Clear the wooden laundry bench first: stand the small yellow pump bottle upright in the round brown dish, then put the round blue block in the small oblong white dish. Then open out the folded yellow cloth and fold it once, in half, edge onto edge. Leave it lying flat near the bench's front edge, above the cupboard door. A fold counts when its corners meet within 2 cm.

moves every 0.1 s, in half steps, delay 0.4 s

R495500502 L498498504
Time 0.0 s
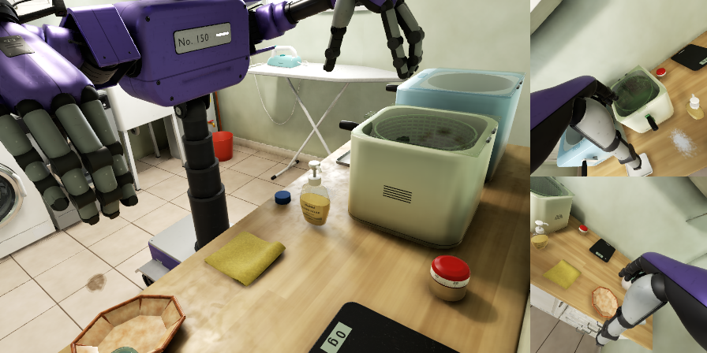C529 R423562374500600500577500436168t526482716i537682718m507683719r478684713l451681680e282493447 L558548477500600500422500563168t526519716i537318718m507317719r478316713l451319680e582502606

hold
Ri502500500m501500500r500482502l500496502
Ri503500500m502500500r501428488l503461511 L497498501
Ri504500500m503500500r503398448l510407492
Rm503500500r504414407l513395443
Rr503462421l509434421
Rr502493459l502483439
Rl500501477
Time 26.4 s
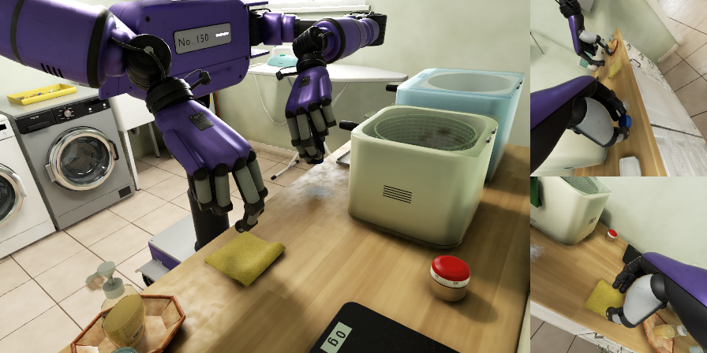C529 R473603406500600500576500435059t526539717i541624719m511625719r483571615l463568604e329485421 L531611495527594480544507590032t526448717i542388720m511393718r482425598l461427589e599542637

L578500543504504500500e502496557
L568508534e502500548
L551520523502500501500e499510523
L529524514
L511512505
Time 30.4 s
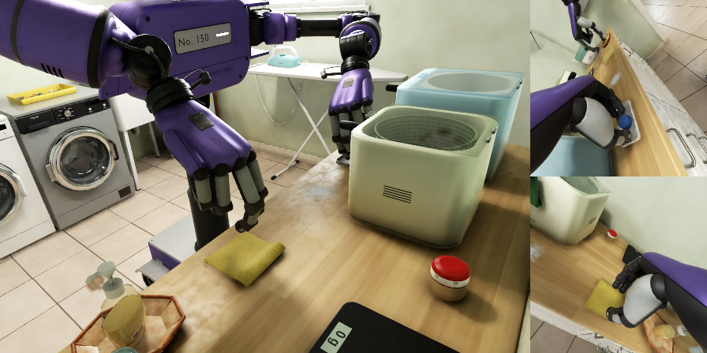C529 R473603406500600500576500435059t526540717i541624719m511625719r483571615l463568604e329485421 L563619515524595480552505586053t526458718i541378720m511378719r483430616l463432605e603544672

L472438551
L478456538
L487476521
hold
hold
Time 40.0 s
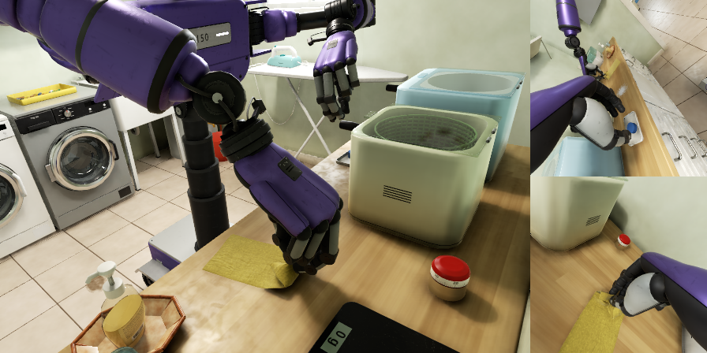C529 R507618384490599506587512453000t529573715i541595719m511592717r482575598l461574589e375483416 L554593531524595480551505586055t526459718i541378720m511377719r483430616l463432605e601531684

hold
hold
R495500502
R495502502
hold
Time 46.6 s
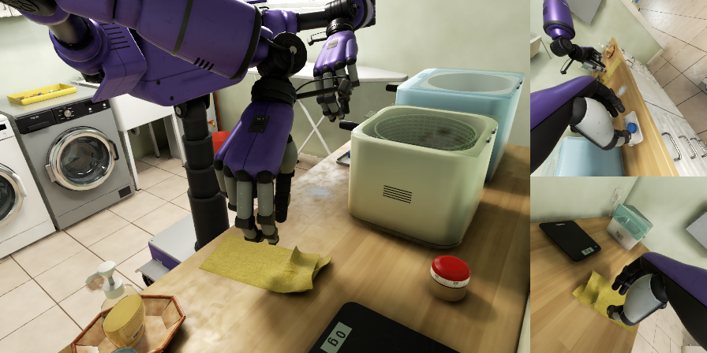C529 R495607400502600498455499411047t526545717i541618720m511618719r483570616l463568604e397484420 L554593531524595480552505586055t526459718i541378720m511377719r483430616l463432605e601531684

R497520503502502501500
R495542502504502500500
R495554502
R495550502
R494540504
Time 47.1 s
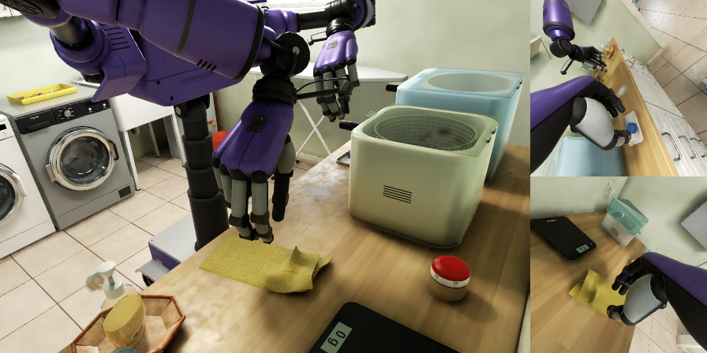C529 R493607401500600500450500413047t526545717i541618720m511618719r483570616l463568604e398485419 L554593531524595480552505586055t526459718i541378720m511377719r483430616l463432605e601531684

R497530503e528538494
R499516502
R497506501
hold
hold
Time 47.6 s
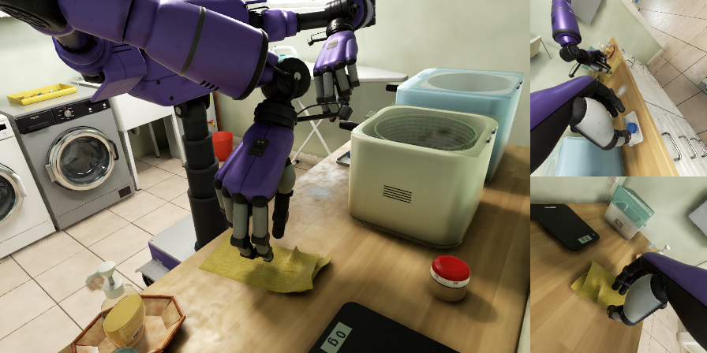C529 R492620401500600502450502414047t526545717i541618720m511618719r483570616l463568604e401490418 L554593531524595480552505586055t526459718i541378720m511377719r483430616l463432605e601531684

hold
R498500499
R497500501
R497502501500502500500
Ri500500499
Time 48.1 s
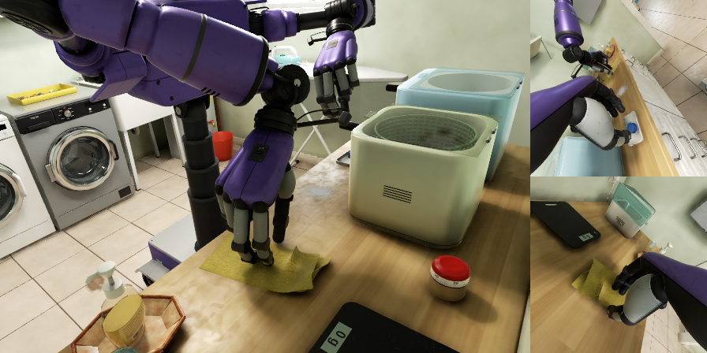C529 R492622401500600502450501414047t526545717i541618720m511618719r483570616l463568604e401493417 L554593531524595480552505586055t526459718i541378720m511377719r483430616l463432605e601531684

hold
R498502504i501500500
hold
hold
R497502503502498501500
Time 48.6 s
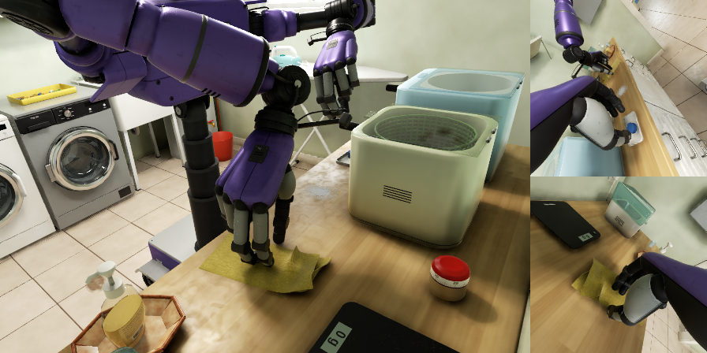C529 R492623401500600501449501414046t526545717i541618719m511618719r483570616l463568604e402493417 L554593531524595480552505586055t526459718i541378720m511377719r483430616l463432605e601531684

R493502506503490499500
R490502509501482498500i499500500m501501500
R483502510501472498500
R481502514501466498500m500501501
R479502515500464500500
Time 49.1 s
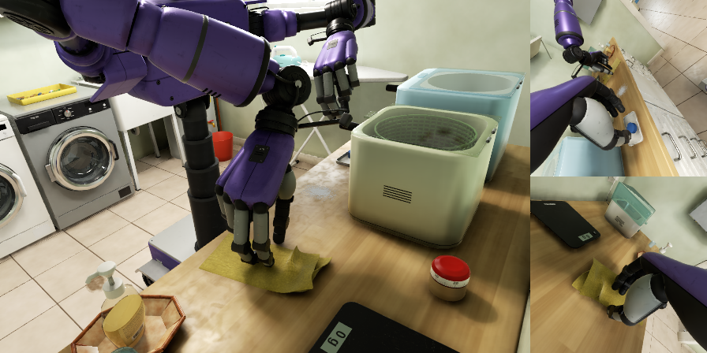C529 R492623401500600502449501414046t526545717i542618719m511618719r483570616l463568604e402493417 L554593531524595480552505586055t526459718i541378720m511377719r483430616l463432605e601531684

R479502515502464501500
R481504514503466499500m500502501
R479504515503466499500
R479504515503466499500
R479504515503466499500
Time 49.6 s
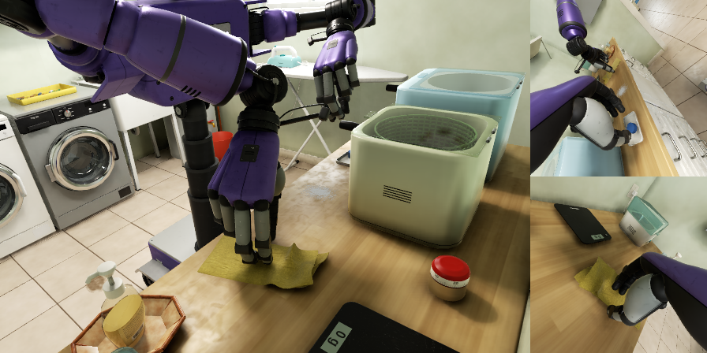C529 R489623403500600501475501403046t526545717i541618719m511618719r483570616l463568604e392490415 L554593531524595480552505585055t526459718i541378720m511377719r483430616l463432605e601532684

R479504515502464501500
R477504514503464499500i501499500
R477504514503466499500
R477504514503466499500m499501500
R479504515503466499500
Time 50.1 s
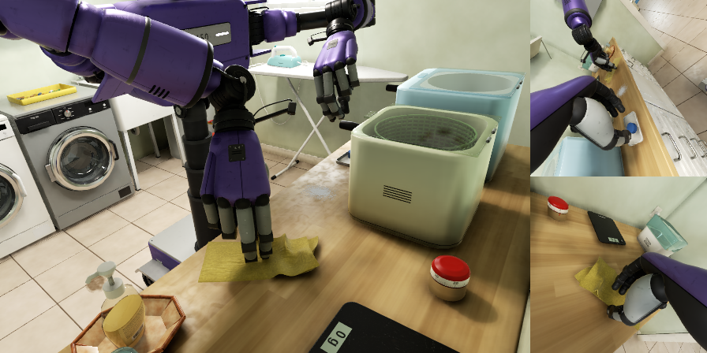C529 R485623407500600501509501400047t526545717i541618719m511618719r483570616l463568604e376490413 L554593531524595480552505585055t526459718i541378720m511377719r483430616l463432605e601532684

R479504515503466499500
R479504515503464499500i500499500m500500501
R477504514503464499500
R477504514503466499500m500499501
R479504515503466499500i499499499
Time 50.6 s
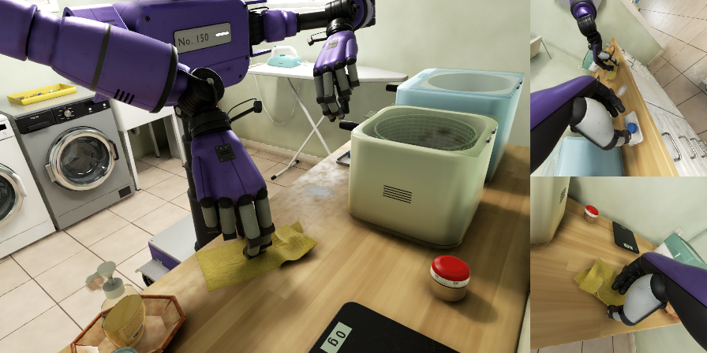C529 R480623410499600500543500410047t526545717i542618720m511619719r483570616l463568604e357493412 L554593531524595480552505586055t526459718i541378720m511377719r483430616l463432605e601532684

R481504514503472499500
R483504510503480499500
R489504506504488502500i500501500m501500500
R492504503504496502500i500501501
hold
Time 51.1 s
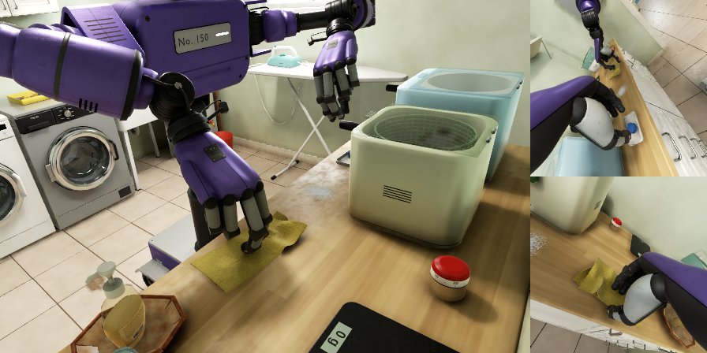C529 R475623413500600500571500430046t526545717i542617719m511618719r483570616l463568604e338499413 L554593531524595480552505585055t526459718i541378720m511377719r483430616l463432605e601532684

R497504503
Rt500503500i500497500m500497500
Rt500504500i500495500m500496500
Rt500504500i500494500m500496500
Rt500504500i500494500m500496501
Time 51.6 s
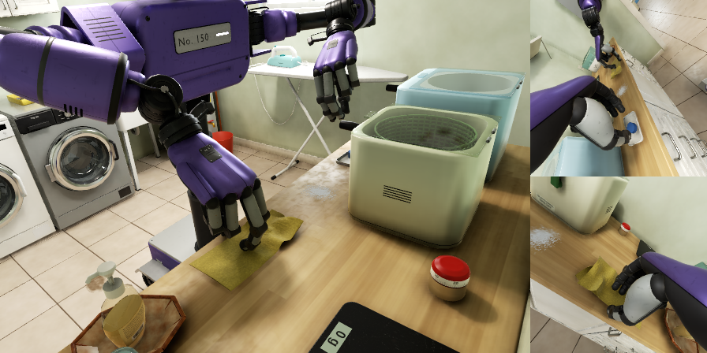C529 R474623414500600500578500437046t526545717i541618720m511618719r483570616l463568604e332501414 L554593531524595480552505586055t526459718i541378720m511377719r483430616l463432605e601531684

Rt500504501i500495500m500496501
Rt500504500m500496500
Rt500500499m499500500
Rt501508498i500494499m500496499r500500498l500500498
Rt501515497i499491498m500493498r500500495l501500495
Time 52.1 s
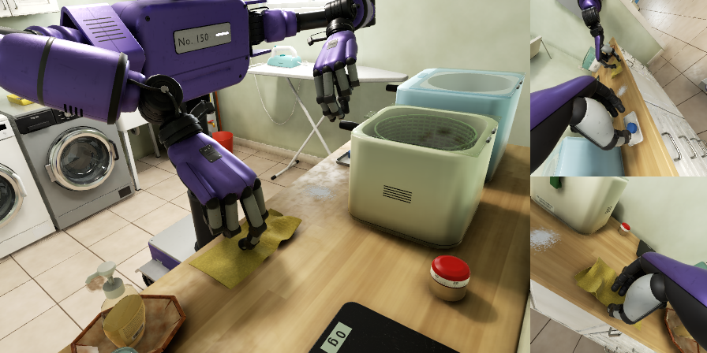C529 R474623414500600501578500437035t526550717i541612720m511612719r483570616l463568604e333501414 L554593531524595480552505586055t526459718i541378720m511377719r483430616l463432605e601531684

Rt502521495i499489497m500490497r500500495
R496504500t501514496r500500495l501501496
Rt500505499i500496499m500498500r500501495l501501496
R497504501t499497501i500498500m500501501r500501495l501501496
Rt499494503i500500501m500503502r500501495l501501496
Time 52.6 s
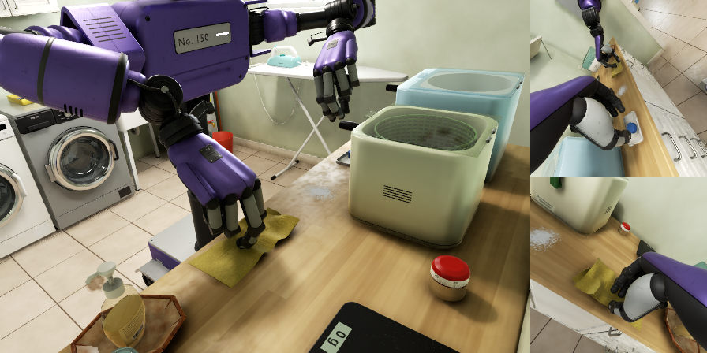C529 R474623415500600501578500437017t527561716i541603719m511605718r483570612l463569601e333501414 L554593531524595480552505586055t526459718i541378720m511377719r483430616l463432605e601531684

Rt499493502r499501495l500501496
Rr499501496l500501496
Rt500496501m500501501r499502498l500501498
Rr500502501l500500502
Rt500497502i501501501r500501504l501499504
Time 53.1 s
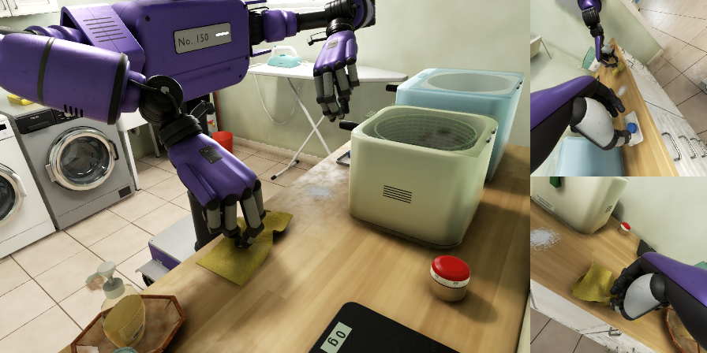C529 R474623414500600501578501437009t527565715i541600718m511602717r483571605l463570595e333501414 L554593531524595480552505586055t526459718i541378720m511377719r483430616l463432605e601531684

Rt500497501r500500505l501498505
Rt500505499i500498500m500498500r500499504
Rt502517495i498491497m500491497r500500501l501500501
Rt503530489i497485494m499486494r499501497l501501497
Rt503528489i497485494m499487494r499501495l501501496
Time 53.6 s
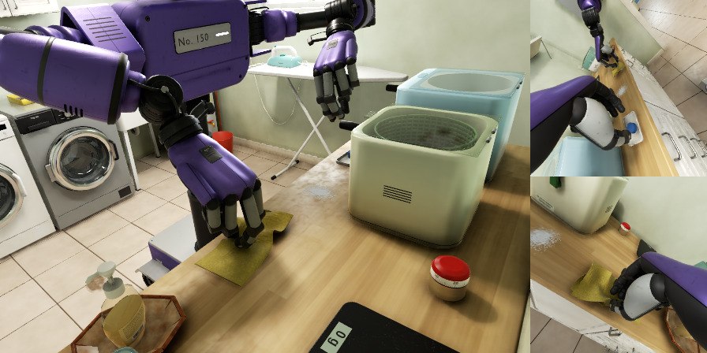C529 R474623414500600501578501437012t527563716i541600719m511602718r483572605l462571595e333501414 L554593531524595480552505586055t526459718i541378720m511377719r483430616l463432605e601531684

Ri498488496m499491497r500501495l501501496
R496504500r500501495l500501496
Rt503517494i498488496m500493497l500501497
Rt503518493i498487495m500492496r499502497l500501497
Rt503519493r499502498l500502498
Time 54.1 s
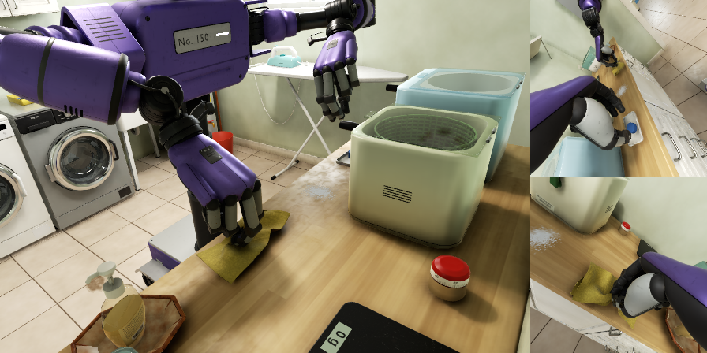C529 R474623414500600501578501437000t527579711i540594717m510592714r482572604l462571594e333501414 L554593531524595480552505586055t526459718i541378720m511377719r483430616l463432605e601531684

Rt503519492i497486495m499491496r499502498
R497504503
hold
Rt503520492i497485495m500491496
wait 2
Rt503521491i497485494m500490496
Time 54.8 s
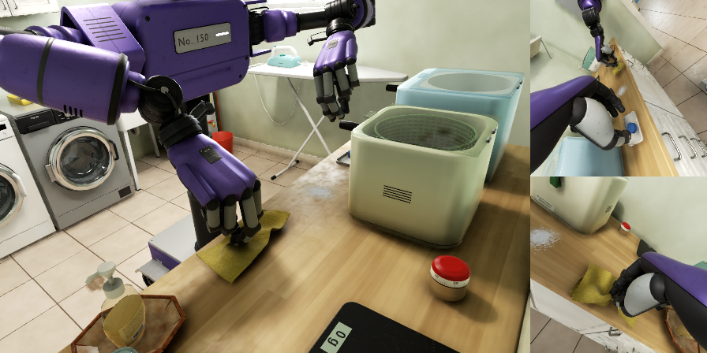C529 R474623414500600501578500437000t527579712i541593718m510591715r482575598l461574589e333501414 L554593531524595480552505586055t526459718i541378720m511377719r483430616l463432605e601531684

R499496502500500500500t503522491
R500488500
R501480498499500502500i496485494
R501472498i496484494m499490495
R503466499t502523491
R503466499m499489495
R501470498497500501500
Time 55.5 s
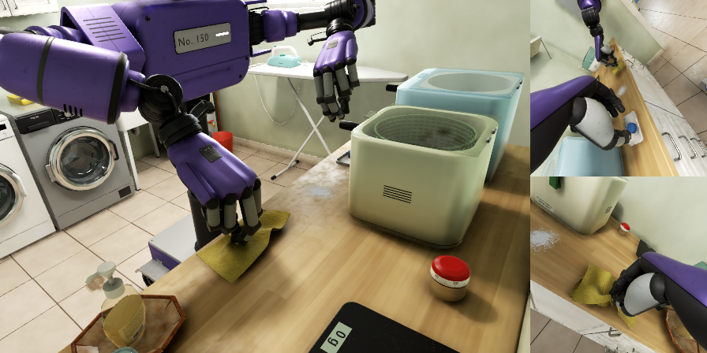C529 R474622414500600501578500437000t528579713i541593718m511590716r482575598l461574589e332501414 L554593531524595480552505586055t526459718i541378720m511377719r483430616l463432605e601532684

R500484500t498493504i500496501m500500503r501495518l502495515
hold
Rt498495503m500501502
R497498501t499497500i499500499m500501499r500501503
R494498500500502500500t500490500i501509500m500510500
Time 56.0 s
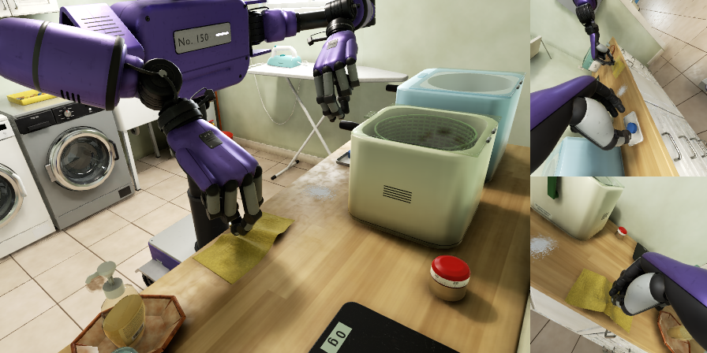C529 R475614413500600500578500437000t528579714i542593719m511590717r482575598l461574589e332497415 L554593531524595480552505586055t526459718i541378720m511377719r483430616l463432605e601531684

R491500496500504500500t500480500i503522500m500519501
R486502492500506500500t500472501i501529500m500526500
R485504489500508500500t500478500i498521499m500522500
R483504489502508501500i498511499
R482506491502508501500t500496500
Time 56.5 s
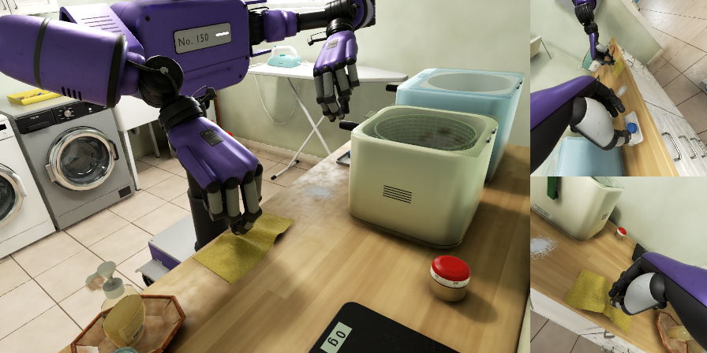C529 R475614413499600500577500437000t527571717i542593720m511593719r483571615l463569604e333496415 L554593531524595480552505586055t526459718i541378720m511377719r483430616l463432605e601531684

R483510489502508501500
R484514491499508502500
R488514493499506502500
R492514499
R494512500
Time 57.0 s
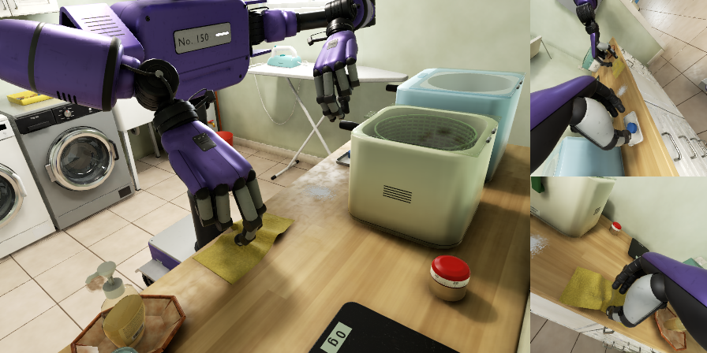C529 R472615410500600501573501431054t527542717i542622719m511622719r483571615l463569604e330498415 L554593531524595480552505586055t526459718i541378720m511377719r483430616l463432605e601531684

R496510500
R497510501
R497510501
R497508501
R497504501
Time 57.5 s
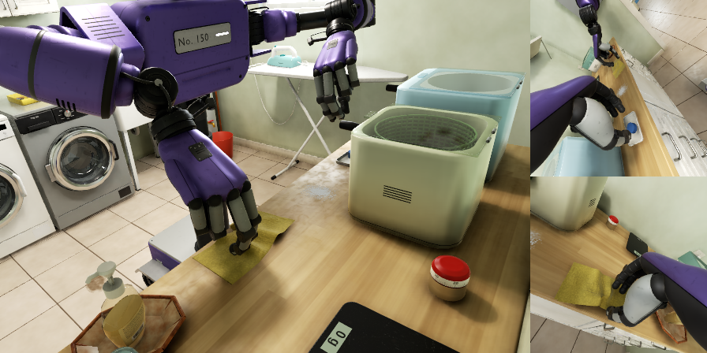C529 R469620409499600501570502428054t526542718i542622719m511622719r483571615l463569604e330500415 L554593531524595480552505586055t526459718i541378720m511377719r483430616l463432605e601531684

hold
hold
R497500501
hold
R497502501
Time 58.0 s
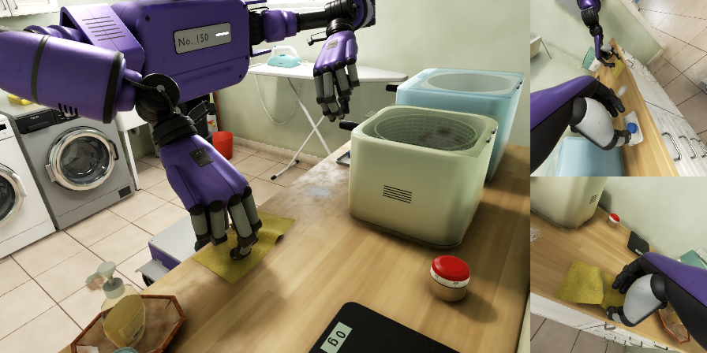C529 R469622409499600501570502428054t526542718i542622719m511622719r483571615l463569604e331500414 L554593531524595480552505586055t526459718i541378720m511377719r483430616l463432605e601531684

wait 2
Ri500501501
hold
Ri500502501
hold
R496502500
R492504493501492503500i500503500
R491504485501486503500
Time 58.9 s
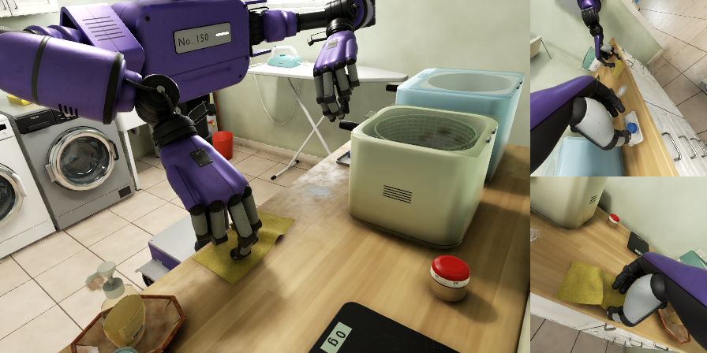C529 R469622409499600501570501428054t526542718i541621720m511622719r483571615l463569604e331501414 L554593531524595480552505586055t526459718i541378720m511377719r483430616l463432605e601531684

R491504481502486501500
R492502484502488501500
Ri500503501
hold
R494502498
hold
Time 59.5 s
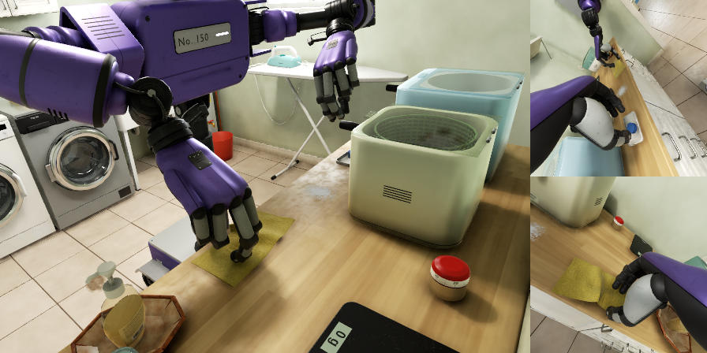C529 R469622406499600501577502436054t526542718i541621719m511622719r483571615l463569604e327502415 L554593531524595480552505586055t526459718i541378720m511377719r483430616l463432605e601532684

hold
Rt500501500i500501500m500499500
Rt500509500i500495500m500491500
R496504500499500502500t500505500m500495500
Rt500505500i500495500m500495500
Rt500504500i500494500m500496500
hold
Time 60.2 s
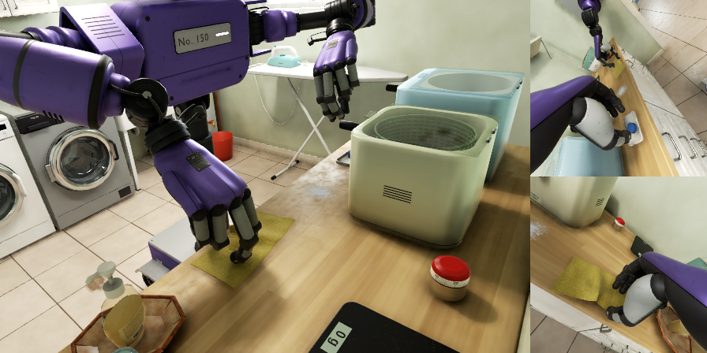C529 R468622405499600501578502437054t527542718i541622719m511622719r483571615l463569604e326503415 L554593531524595480552505586055t526459718i541378720m511377719r483430616l463432605e601531684

Rt499500500i500499500m500499500
Rt500509498i499495499m500496499r500500498l500500498
Rt501517496i499491498m500492497r500500495l501501496
Rt502520495i499489498m500490497r500500495l501501495
Rt501512497r500500495l501501496
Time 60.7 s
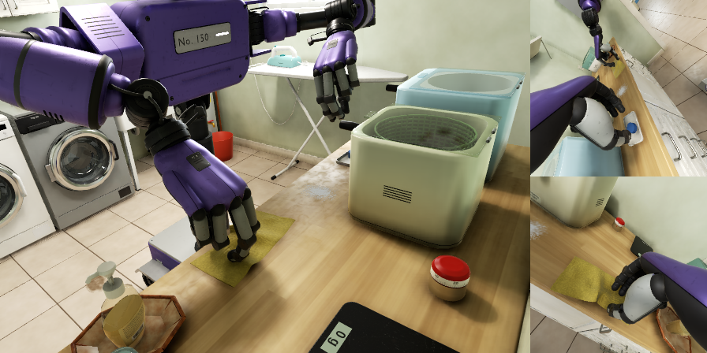C529 R469622405499600501578501437037t527550718i541615720m511613719r483571615l463569604e326503415 L554593531524595480552505586055t526459718i541378720m511377719r483430616l463432605e601531684

Rt500502500i500498500m500498500r499500495l501501496
Rt499495502m500501501r499501495l501501496
R496500500t499492503i501502501m500502502r500501495l500501496
Rr500501495l500501496
R497500501501500503500t499495501r500501496l500501496
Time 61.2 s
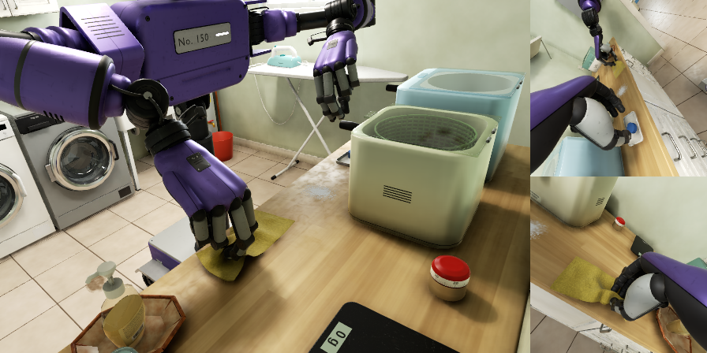C529 R468623405499600501578502437009t528569713i540605718m511603716r483571610l463570599e326503415 L554593531524595480552505586055t526459718i541378720m511377719r483430616l463432605e601531684

R498502499503500503500t499497501r499502498l500500499
Rr499501502l501499502
Rt500498501r500500504l501498504
Rm500501501r500499505l501499505
Ri500503501r500499505l501499504
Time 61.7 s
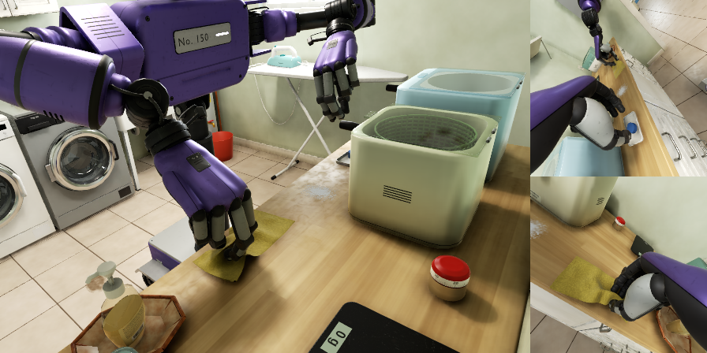C529 R468623405498600501578502437018t527561716i541605718m511605718r483571602l462572592e326502415 L554593531524595480552505586055t526459718i541378720m511377719r483430616l463432605e601531684

Rr500500504l501499504
Rr500500503
Rr500500503l501500502
R496502500502500505500t500499500l500500502
R496502498504500506500
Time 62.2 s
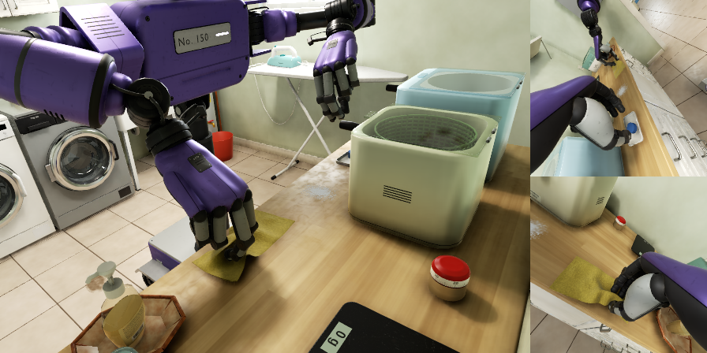C529 R468623405497600502578503437020t526558717i541605718m511604718r483571607l462570597e327502415 L554593531524595480552505586055t526459718i541378720m511377719r483430616l463432605e601531684

R498504499504502506500r500499501
Ri501502501l501500501
Rr500500501
hold
hold
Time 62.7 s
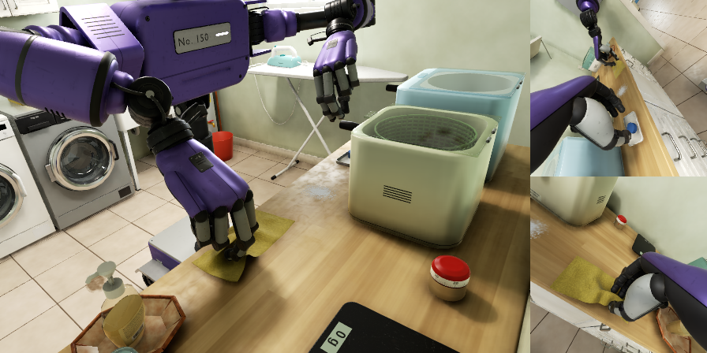C529 R468623405495600504578506438022t526557717i541605718m511605719r483571612l462569601e329500415 L554593531524595480551505586055t526459718i541378720m511377719r483430616l463432605e601531684

Rt500499500i500504501m500502500
R496504500t500494501i500509502m500508501r500500501l500500501
R496504500500500500500t500488501i501515502m500514501r500499502l500499502
R496504498t500486500i501516501m500515501r500499503
R496504498500500500500i501515501m500513501
R499506497500500500500i501513501m501510501
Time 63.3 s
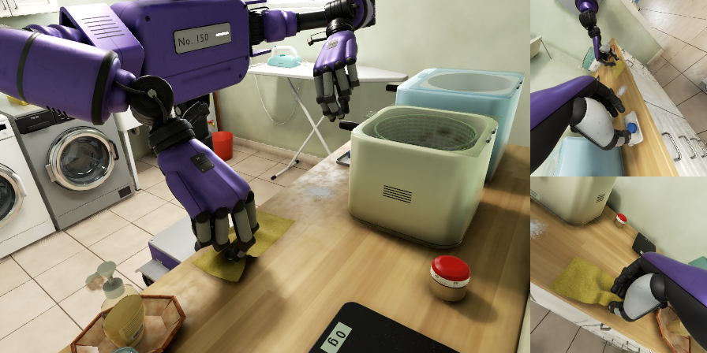C529 R469622405494600504577507437022t526557717i541605718m511605719r483571613l463569602e330499415 L554593531524595480552505586055t526459718i541378720m511377719r483430616l463432605e601531684

R498506499498500499500i501511501m501508500
R496506498
R496504498500500500500
R496502498498500499500i500505501m500501501
R496502498498500499500
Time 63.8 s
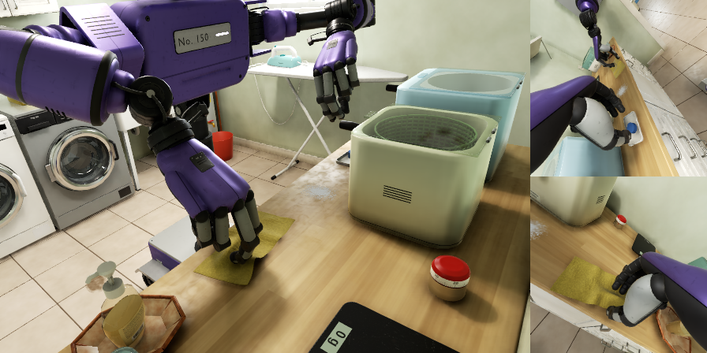C529 R469622405496600504578506437052t526542718i541619719m511621719r483570616l462568604e329500415 L554593531524595480552505586055t526459718i541378720m511377719r483430616l463432605e601531684

Ri500502501m500499501
R496502500500502500500m499498501
Ri500500501
Ri500500501m499498500
Ri500499501m500498500
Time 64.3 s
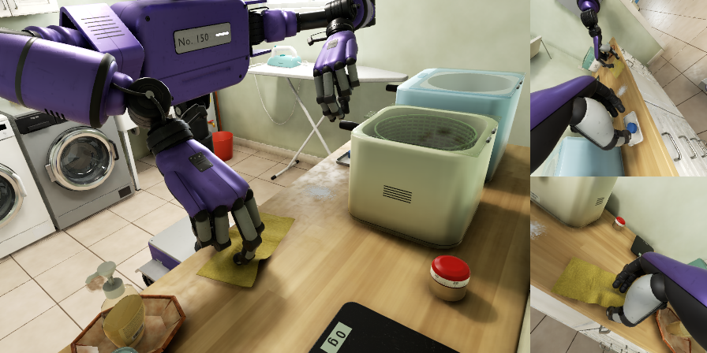C529 R469622404498600501578502437058t526541718i541626719m511626719r483570616l462568604e327501415 L554593531524595480552505586055t526459718i541378720m511377719r483430616l463432605e601532684

Ri500499500m500498500
R500490504500498500500i500498500
R504470512502496501500
R509462521501490503500i500498499m500500499
R517476533501482503500
R523496540499478502500
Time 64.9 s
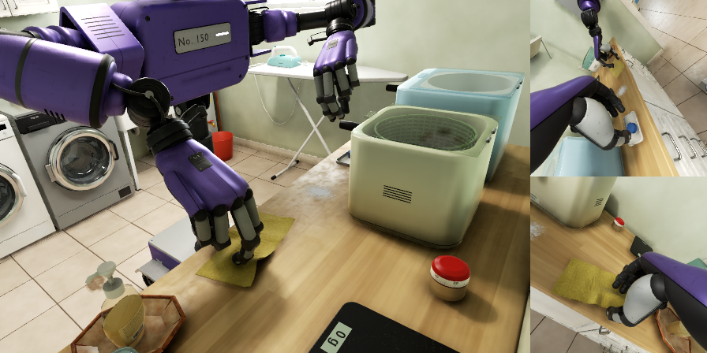C529 R469622404499600501577502437056t526541718i541625720m511623720r483570616l462568604e327502415 L554593531524595480552505586055t526459718i541378720m511377719r483430616l463432605e601531684

R523510540500478500500
R517516533503482499500
R505524519501490498500
R498526506
R496516500502500496500
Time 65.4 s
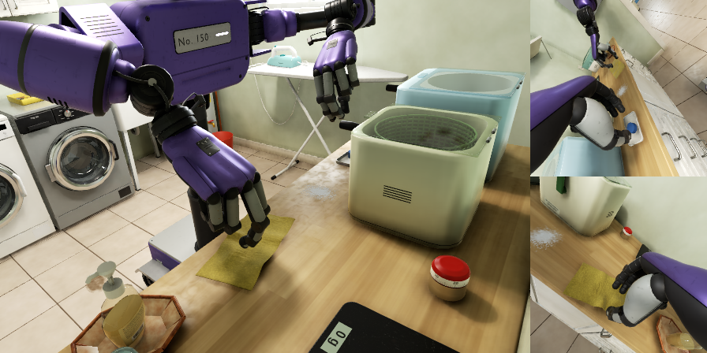C529 R473617411497600501585503447055t526541718i541622719m511622719r483570616l462568604e330497416 L554593531524595480552505586055t526459718i541378720m511377719r483430616l463432605e601531684

R497502501
hold
hold
R496502500
hold
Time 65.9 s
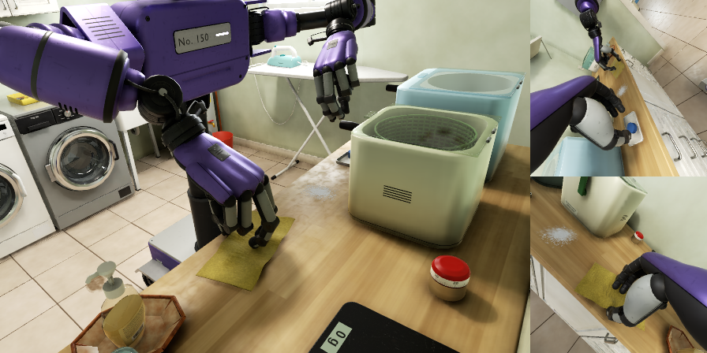C529 R476622415497600501589503455054t526541718i541621719m511622719r483570616l462568604e334497415 L554593531524595480552505586055t526459718i541378720m511377719r483430616l463432605e601531684

R495504502
Ri501501501
Ri501502501
Rm501500501
hold
